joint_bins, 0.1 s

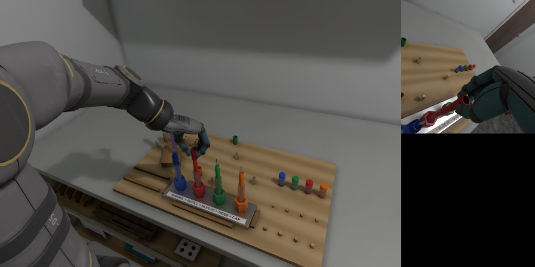R joints -19 -7 5 125 -44 64 107, 398 35 977, 5 -1 -100, 49 -87 4, 7, tips 12 29 104, 21 48 106, 5 48 105. Torso joints 492. Base. Camera 23 -215 1354, 69 42 -59, 46 -89 -9

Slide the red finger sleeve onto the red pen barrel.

128 130 128 131 126 125 132 0 128 128 128 128 128 128 128 128 128 128 128 128 128
